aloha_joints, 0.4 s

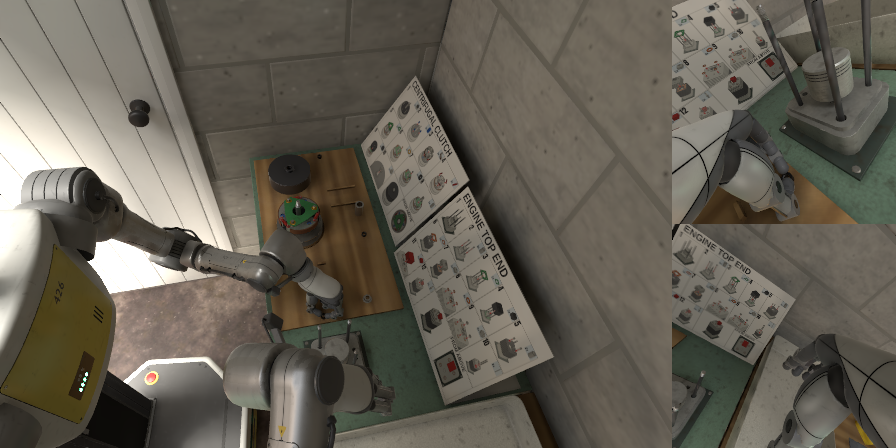R joints 78 53 -53 118 -118 96 -105, 553 -98 310, 0 0 -100, 100 0 0, 104, tips 9 -10 133, 25 112 135, 7 113 135, -11 113 131. L joints 6 19 -21 122 20 -80 19, 533 168 18, -4 -17 -98, -96 29 -2, 0, tips 18 -38 123, 19 -61 124, 7 -47 78, -11 -44 70. Torso joints 731. Base. Camera 511 -262 1041, 6 57 -82, 100 -7 2
[0.109, 0.328, -0.359, 2.129, 0.357, -1.394, 0.336, 0.00, 0.018, -0.038, 0.123, 0.019, -0.061, 0.124, 0.007, -0.047, 0.078, -0.011, -0.044, 0.070, 1.369, 0.923, -0.930, 2.055, -2.065, 1.677, -1.832, 1.00, 0.009, -0.010, 0.133, 0.025, 0.112, 0.135, 0.007, 0.113, 0.135, -0.011, 0.113, 0.131, 0.731, 0.000, 0.000, 0.000]

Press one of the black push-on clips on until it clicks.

[0.128, 0.347, -0.336, 2.183, 0.388, -1.457, 0.354, 0.00, 0.019, -0.044, 0.121, 0.020, -0.056, 0.121, 0.007, -0.047, 0.073, -0.011, -0.044, 0.065, 1.369, 0.923, -0.930, 2.056, -2.065, 1.677, -1.832, 1.00, 0.009, -0.010, 0.133, 0.025, 0.112, 0.135, 0.007, 0.113, 0.135, -0.011, 0.113, 0.131, 0.731, 0.000, 0.000, 0.000]
